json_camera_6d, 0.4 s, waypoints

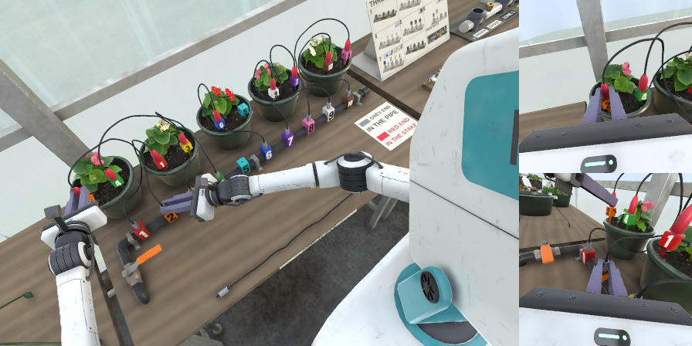R -284 103 864, -90 24 37, 1 -83 55, 13. L -498 58 789, -42 -46 78, 86 -47 19, 17. Base. Camera 813, -12 -55 -83
{"right": {"position": [-0.284, 0.103, 0.864], "rotation": [-0.441, -0.498, -0.747, 0.008, -0.834, 0.551], "gripper": 0.013}, "left": {"position": [-0.498, 0.058, 0.789], "rotation": [-0.276, -0.753, -0.597, 0.864, -0.466, 0.188], "gripper": 0.017}, "base": [0.000, 0.000, 0.000]}

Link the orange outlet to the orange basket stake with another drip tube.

{"right": {"position": [-0.283, 0.103, 0.864], "rotation": [-0.452, -0.493, -0.743, 0.004, -0.834, 0.551], "gripper": 0.030}, "left": {"position": [-0.498, 0.057, 0.788], "rotation": [-0.272, -0.759, -0.592, 0.866, -0.461, 0.193], "gripper": 0.032}, "base": [0.000, 0.000, 0.000]}
